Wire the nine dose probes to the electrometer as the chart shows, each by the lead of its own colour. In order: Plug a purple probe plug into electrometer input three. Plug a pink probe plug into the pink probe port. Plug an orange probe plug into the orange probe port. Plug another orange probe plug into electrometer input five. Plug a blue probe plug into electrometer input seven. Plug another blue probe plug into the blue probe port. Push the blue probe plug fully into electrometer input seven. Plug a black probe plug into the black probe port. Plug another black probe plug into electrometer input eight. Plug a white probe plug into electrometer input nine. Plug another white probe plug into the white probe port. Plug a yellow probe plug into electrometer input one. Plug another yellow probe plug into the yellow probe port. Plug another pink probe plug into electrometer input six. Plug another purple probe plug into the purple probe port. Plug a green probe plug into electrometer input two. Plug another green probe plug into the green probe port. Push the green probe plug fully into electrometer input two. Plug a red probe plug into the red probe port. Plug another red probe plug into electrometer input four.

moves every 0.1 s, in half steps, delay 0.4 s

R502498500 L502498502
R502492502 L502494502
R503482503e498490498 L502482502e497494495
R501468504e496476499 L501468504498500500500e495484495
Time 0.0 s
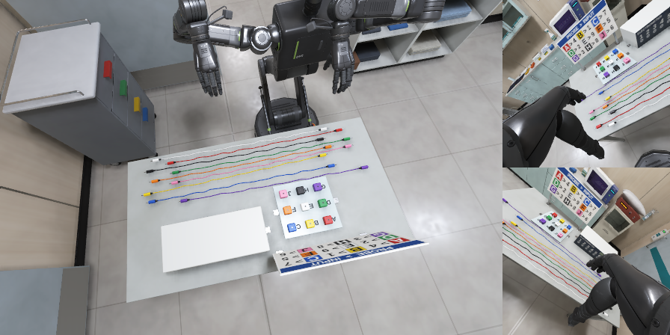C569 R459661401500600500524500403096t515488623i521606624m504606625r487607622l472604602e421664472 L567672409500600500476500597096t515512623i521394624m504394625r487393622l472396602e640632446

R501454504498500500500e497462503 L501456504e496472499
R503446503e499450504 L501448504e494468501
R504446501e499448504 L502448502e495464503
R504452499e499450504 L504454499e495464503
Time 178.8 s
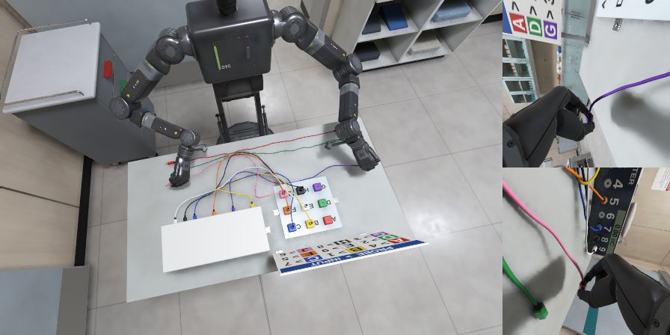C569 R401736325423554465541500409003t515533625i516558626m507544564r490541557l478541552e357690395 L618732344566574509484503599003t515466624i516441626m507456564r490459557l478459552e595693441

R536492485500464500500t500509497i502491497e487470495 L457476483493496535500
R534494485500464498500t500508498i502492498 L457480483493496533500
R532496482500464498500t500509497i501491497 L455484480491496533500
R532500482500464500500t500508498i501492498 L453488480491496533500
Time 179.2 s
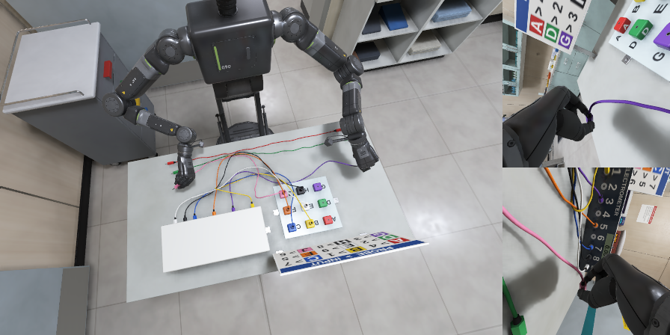C569 R410732321437554444567500425003t515533625i516558626m507544563r490542557l478541552e354685395 L607725340542591505479505598003t515466624i516441626m507456564r490458557l478459552e595693438

R533500480500464500500t500509497i501491497 L453488480491494535500
R533504478500464500500t500511497i502490497m500501500 L453490482491494535500
R532506476500464500500t500509497i501491497 L453494482491496535500
R530508474500462498500t500511497i501490497l500500499 L451500480491496535500
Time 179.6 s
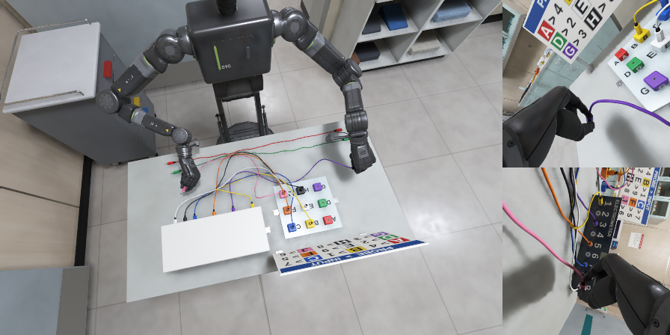C569 R417731318452554431582500443003t515533624i517558626m507544563r490542557l478541552e351680395 L598722336521598500475505597003t515466624i516441626m507456564r490458557l478459552e593694434

R528508473500462498500t500513496i501488496r500501499 L451504480491496535500
R527512471500464500500t500514495i502486495 L449508481491496533500
R527514469500464500500t500512496i502488495m500500499 L449512481491496533500
R523514466500464498500t500507498i502492497 L451520481491496533500
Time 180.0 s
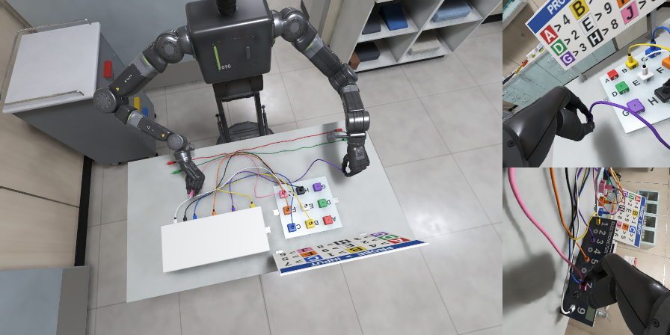C569 R425732313471554421594501467003t515533624i516558626m507545563r490542557l478541552e351677393 L586720332496600494470504595003t515466624i516441626m507456564r490458557l478459552e590698432

R518514463500466498500t500509497i502491497 L455526480491496531500
R514514464500472500500t500508498i501492498m500500501 L462532486492496527500
R511510466500478500500r500500501l501500501 L473532490494496521500
R510506471 L483528494
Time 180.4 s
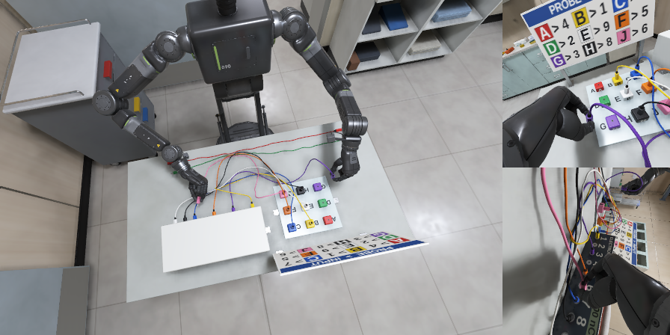C569 R433735306497554416600501497003t515534624i516558626m507545563r490543556l478541551e353676388 L573721326468594486466502594003t515466624i516441626m507456564r490458557l478459552e584703430

R507502477500496500500 L490524498499500504500
R504500489 L496514501
hold
R500498502
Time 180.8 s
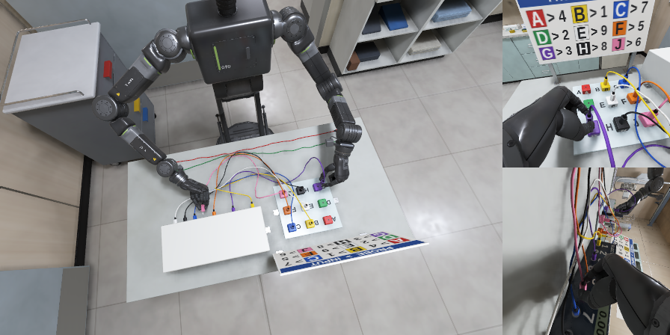C569 R437738298515554417598500518003t515534624i516559626m507545563r490543556l478542551e358672379 L564727323451585480463500593003t515466624i516441626m507456564r490458557l478459552e578709431

hold
hold
hold
L502498502
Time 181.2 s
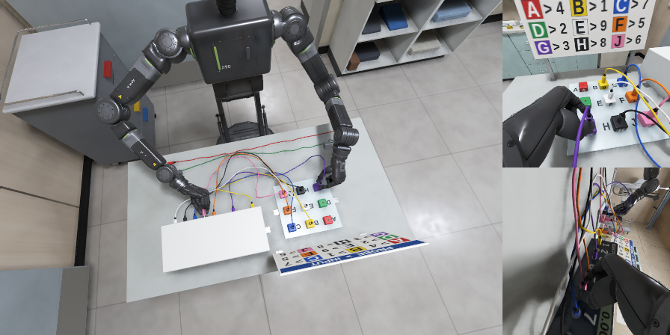C569 R438738294516554418598500520003t515534624i516558626m507545563r490543557l478542552e360672377 L563731322449584480463500593003t515466624i516441626m507456564r490458557l478459552e576710431

R501498504
L502498502
Lt498492498
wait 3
R500498502 Lt501492498
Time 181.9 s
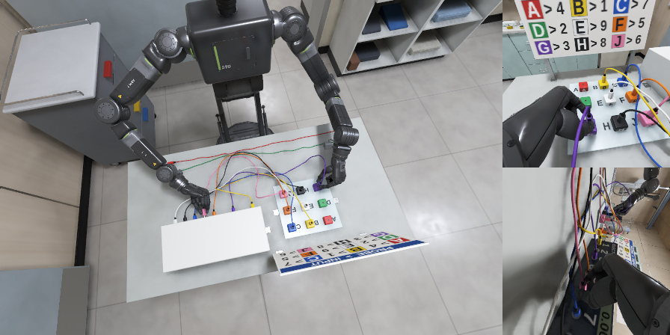C569 R438738294516554418598500520003t515534624i516558626m507545563r490543557l478542552e360672377 L563731322449584480463500593003t515466624i516441626m507456564r490458557l478459552e576710431

hold
R500498500
R503498496t500509497i502491497 L501502504t502491497i501508497
R504498493r500500499 L501506506
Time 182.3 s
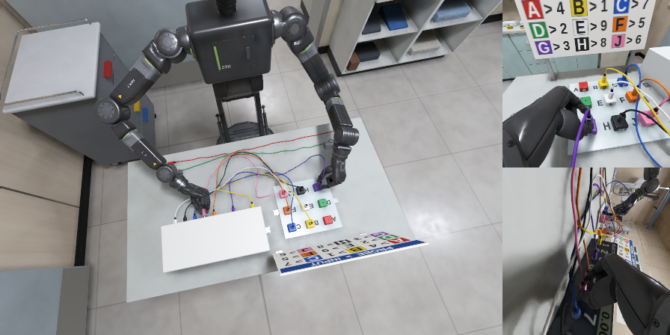C569 R438738294516554418598500520003t515534624i516558626m507545563r490543557l478542552e360672377 L563731322449584480463500593003t513466624i516441626m507456564r490458557l478459552e576710431

R504496491 L499508504m500499499l500499499
R502496490i501491497m500500499l500500499 L500508502i501508498
R502496490 L500508500
R501498494 L500506500
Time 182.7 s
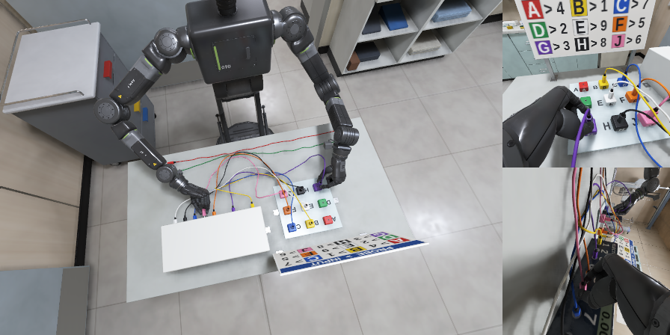C569 R438739294516554418598500519003t515534624i516558626m507545563r490543557l478542552e360672376 L563731322449584480463500593003t513466624i516441626m507456564r490458557l478459552e576710431

Li502510497r499499499
R500498498t500511497i502489497 Lt501490497i502512496
Rt499509497i501491497 L500504502t501488496i502513495
Rt499510497i501490497 Lt501486495i502515495
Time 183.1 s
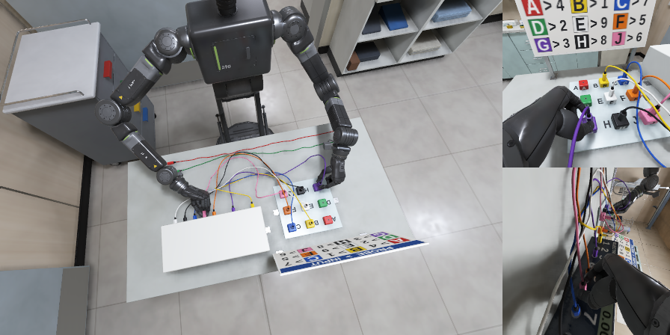C569 R438738292516554418598500519003t515534624i516558626m507545563r490543556l478542551e362672375 L563733323449584480463500593003t514465624i516441626m507455563r490457557l478458551e576711432

R502498492t500513496i502487495 L500506502t501482493i503518493
R501496484t501516495i503485494 L500508500t501484494i503516494
R500494480t500518494i503483493 Lt502482494i503518493
Rt501520493i503482493 Lt502482493i503519492
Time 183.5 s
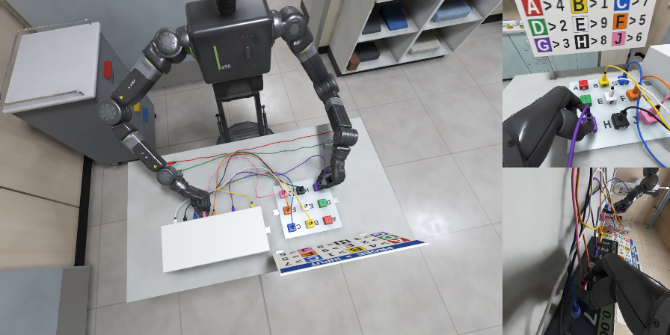C569 R439738292516554418598500520003t515534624i516558626m507545563r490543556l478542551e362672375 L563733323449584480463500593002t515465624i516441625m507455563r490457556l478458551e576711432

Ri503481493 L500504500
hold
Ri501481492
hold
